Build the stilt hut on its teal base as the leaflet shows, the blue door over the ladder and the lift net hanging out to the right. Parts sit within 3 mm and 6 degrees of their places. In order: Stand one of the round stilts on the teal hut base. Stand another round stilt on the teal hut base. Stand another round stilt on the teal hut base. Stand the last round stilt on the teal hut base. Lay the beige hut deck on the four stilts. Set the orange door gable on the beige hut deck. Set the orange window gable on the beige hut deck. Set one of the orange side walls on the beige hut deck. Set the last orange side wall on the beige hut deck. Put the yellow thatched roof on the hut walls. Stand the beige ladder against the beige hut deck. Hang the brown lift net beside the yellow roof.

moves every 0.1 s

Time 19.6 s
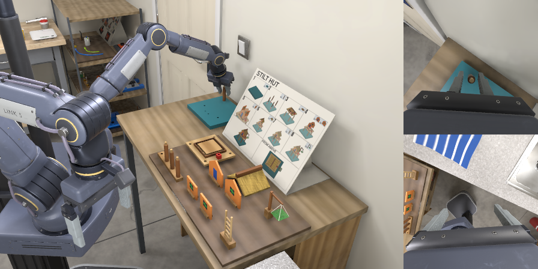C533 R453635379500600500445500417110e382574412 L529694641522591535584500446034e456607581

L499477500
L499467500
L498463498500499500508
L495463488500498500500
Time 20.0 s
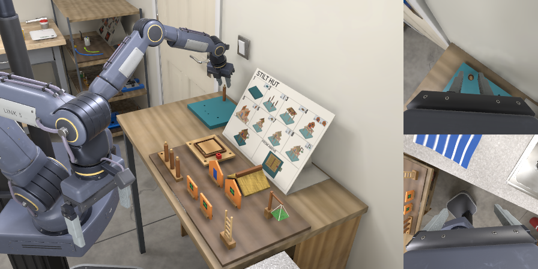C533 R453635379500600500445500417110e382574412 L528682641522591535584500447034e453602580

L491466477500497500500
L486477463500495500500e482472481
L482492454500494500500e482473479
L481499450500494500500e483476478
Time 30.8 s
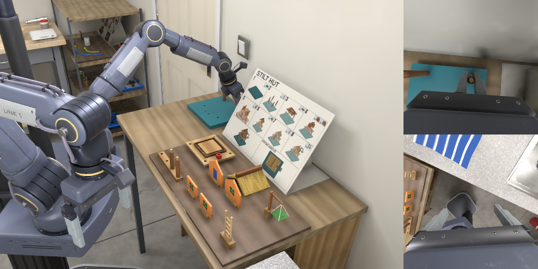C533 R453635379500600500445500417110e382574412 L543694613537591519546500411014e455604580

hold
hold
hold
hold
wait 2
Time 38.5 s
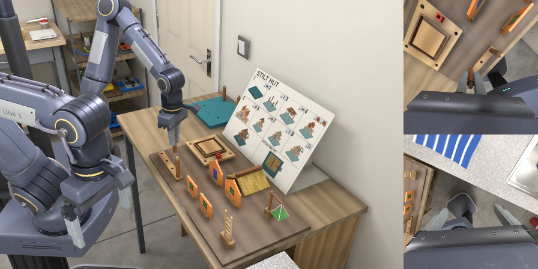C533 R453635379500600500445500417110e382574412 L478681521500600500450500414014e428578563

L512501555501493500500
L512503554501493500500
L512502554501493499500
L512502554500493499500
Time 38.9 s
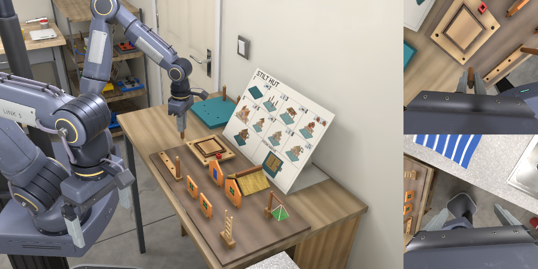C533 R453635379500600500445500417110e382574412 L484682544500600500459500409014e424578566

L512503555500493500500
L512503555501493500500
L512503555501493500500
L512502554501493500500
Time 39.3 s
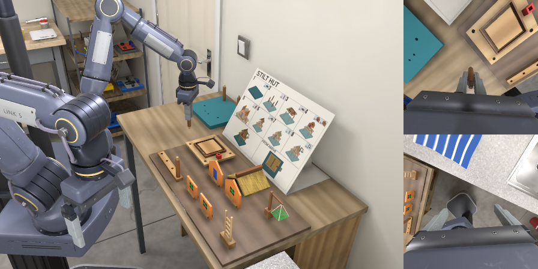C533 R453635379500600500445500417110e382574412 L490683568500600500469500405014e425580569

L512502554500493500500
L512502554500493499500
L512503554501493499500e512514517
L512503554501493500500
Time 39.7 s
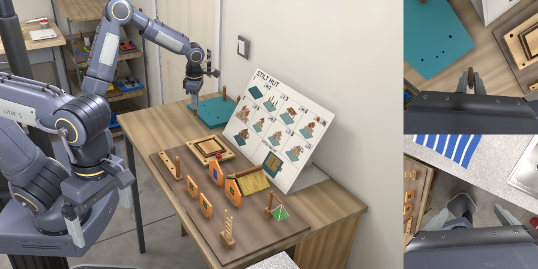C533 R453635379500600500445500417110e382574412 L496685591500600500479500402014e430585575

L512502553500493500500
L512502553500493499500
L511503552501493499500
L511504549501494500500
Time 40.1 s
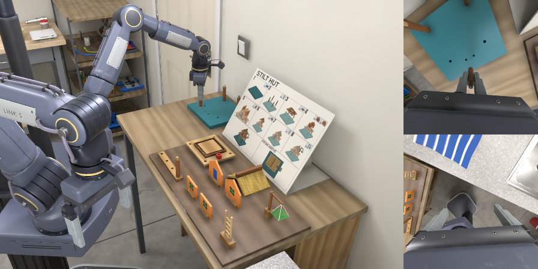C533 R453635379500600500445500417110e382574412 L501686614500600500489500401014e437593583

L509505542501495500500
L506506530501496499500
L503506517501497499500
L501503507
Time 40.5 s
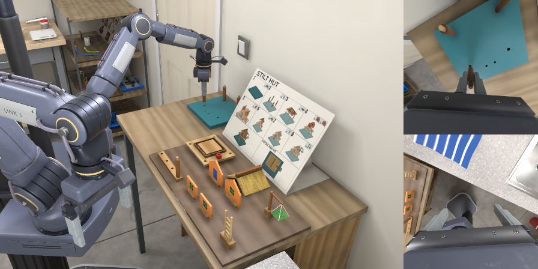C533 R453635379500600500445500417110e382574412 L505689627501600501495501400014e443601588

L500500501500500500500
hold
hold
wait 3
L499498498
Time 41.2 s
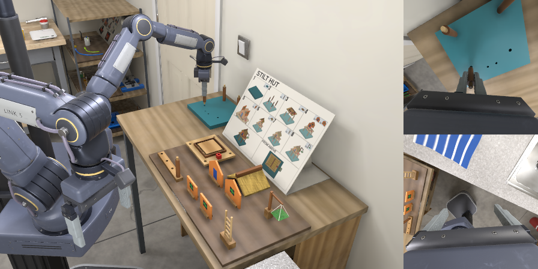C533 R453635379500600500445500417110e382574412 L505689628500600500495500400014e443602588

hold
hold
hold
L499503500
L499506499
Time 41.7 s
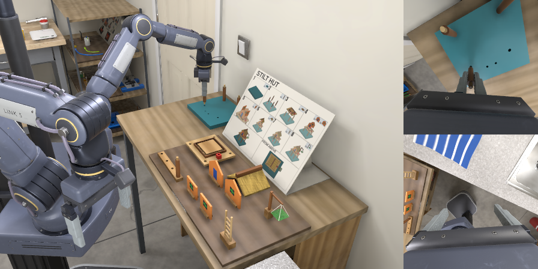C533 R453635379500600500445500417110e382574412 L505689627500600500495501400014e443602588

L499506499
L499504500
L498505500
L498506500
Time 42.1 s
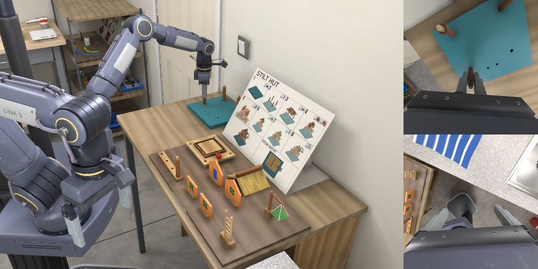C533 R453635379500600500445500417110e382574412 L505692627500600500495500400014e444603588

L499505500
L499503500
L499501500
hold
hold
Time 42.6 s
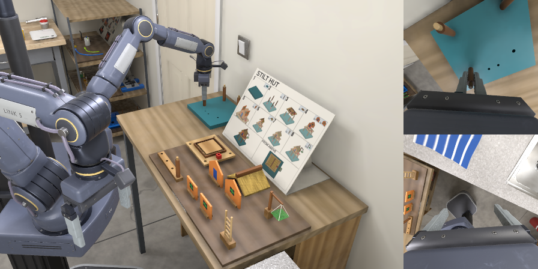C533 R453635379500600500445500417110e382574412 L505694628500600500495500400014e444603589

hold
hold
L499500500500500500520
hold
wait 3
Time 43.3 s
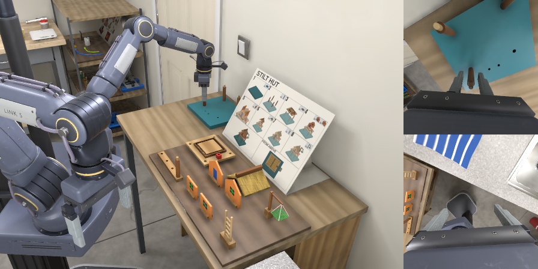C533 R453635379500600500445500417110e382574412 L505694628500600500495500400034e444604589

hold
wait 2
L499487499
L499475499500500500508
L499464499
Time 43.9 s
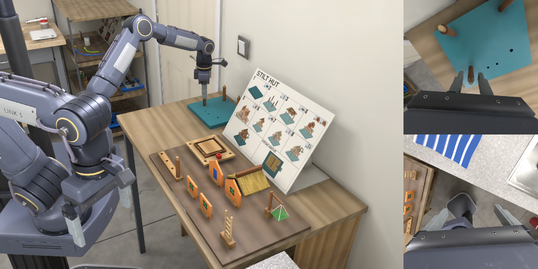C533 R453635379500600500445500417110e382574412 L505689628500600500495500400034e443602588

L499462496
L499465481
L498472464
L497483451
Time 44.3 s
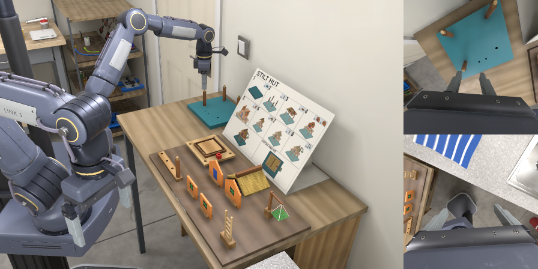C533 R453635379500600500445500417110e382574412 L505675620500600500495500400042e439594582

L496494446
L496500444
L495500442
L494500441
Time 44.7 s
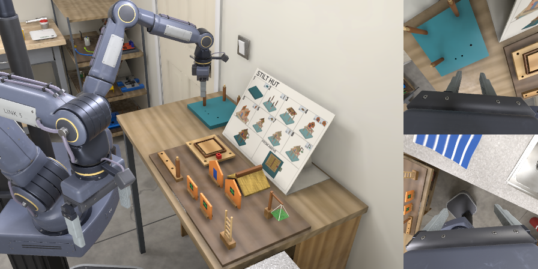C533 R453635379500600500445500417110e382574412 L503674596500600501495501400042e433586574

L492499443
L491499444
L491500444
L490500444
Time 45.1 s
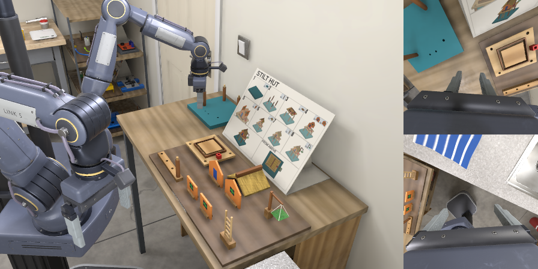C533 R453635379500600500445500417110e382574412 L500674571500600501495501400042e429581569

L489500444e495496494
L488500444
L488500445
L487500445
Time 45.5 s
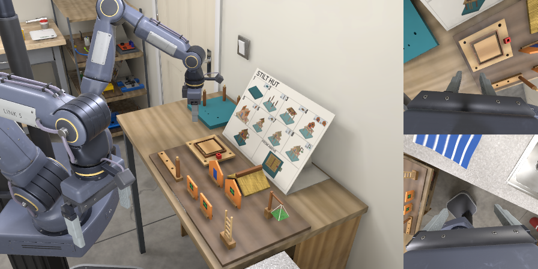C533 R453635379500600500445500417110e382574412 L495675548500600501495501400042e428579565

L486500444
L486500445499501500500
L485500444
L484500444
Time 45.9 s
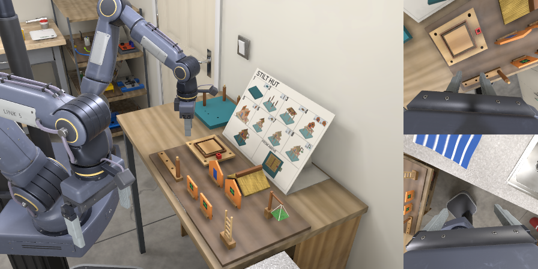C533 R453635379500600500445500417110e382574412 L489675524500600501494501400042e431579561

L484500446
L484501449
L485503457
L489506469
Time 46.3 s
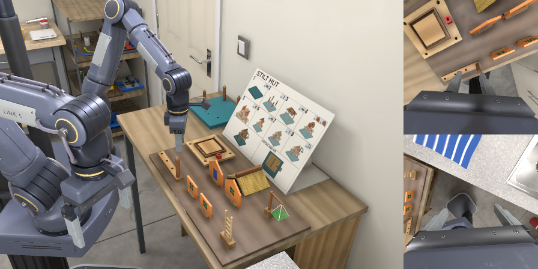C533 R453635379500600500445500417110e382574412 L483676502500600501494501400042e438579554

L494508483
L497506493
hold
hold
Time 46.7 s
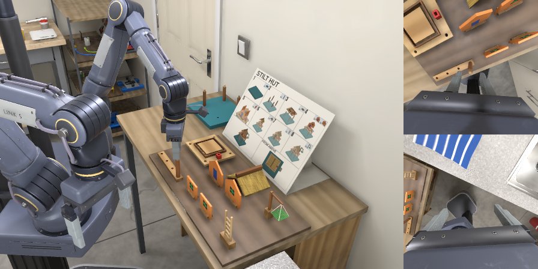C533 R453635379500600500445500417110e382574412 L481678497500600500494500400042e441580552

hold
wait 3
L498500502
hold
hold
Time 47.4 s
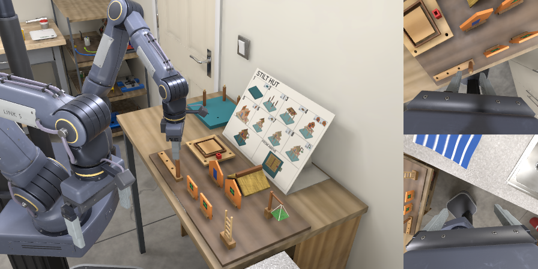C533 R453635379500600500445500417110e382574412 L481678498500600500494500400042e441580552

hold
L499510501
L500521501
L500528501e519508496
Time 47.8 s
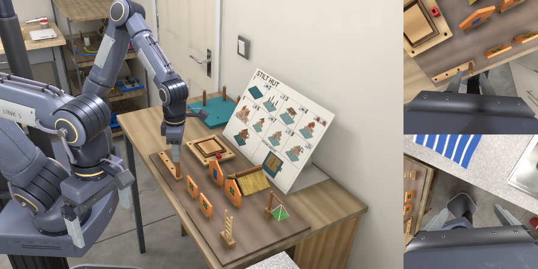C533 R453635379500600500445500417110e382574412 L481683498500600500494500400042e443581551

L499528500e519509496
L499521500
L498514500
L498507501
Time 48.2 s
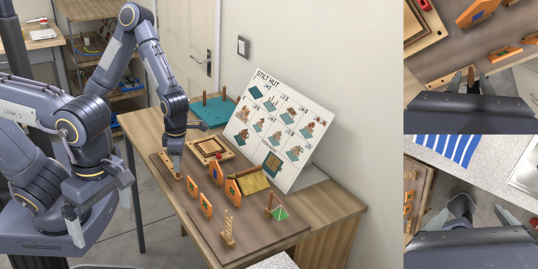C533 R453635379500600500445500417110e382574412 L481692498500600500494500400042e449584549

L499502501
hold
L499499500500500500460
L499499501500500500460
L499499501500500500460
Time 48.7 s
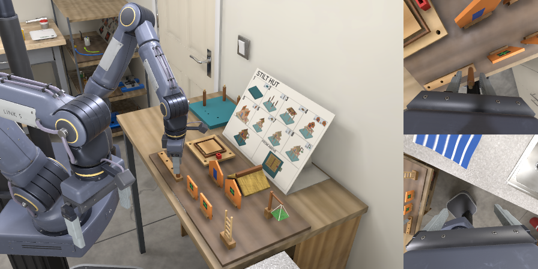C533 R453635379500600500445500417110e382574412 L481693498500600500494500400041e450584549

hold
L499500500500500500473
hold
hold
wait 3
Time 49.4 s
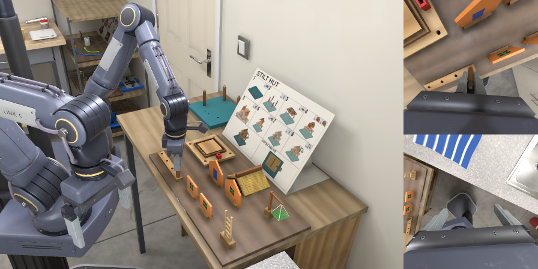C533 R453635379500600500445500417110e382574412 L481693498500600500494500400014e450584549

L499491501
L499481502
L501475507
L504474515
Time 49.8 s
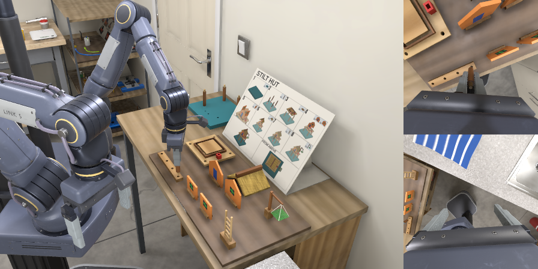C533 R453635379500600500445500417110e382574412 L481686499500600500494500400014e445582551

L510480530501500500500
L515488545
L517496552
L518499553
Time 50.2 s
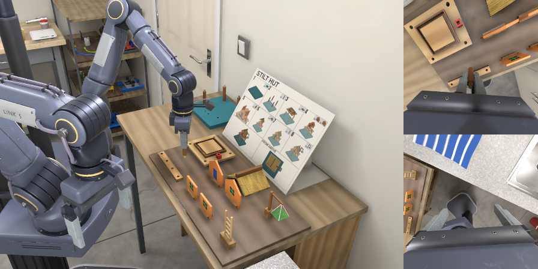C533 R453635379500600500445500417110e382574412 L487681515500600500494500400014e438580559

L518501553
L518501552
L518501552
L518502552
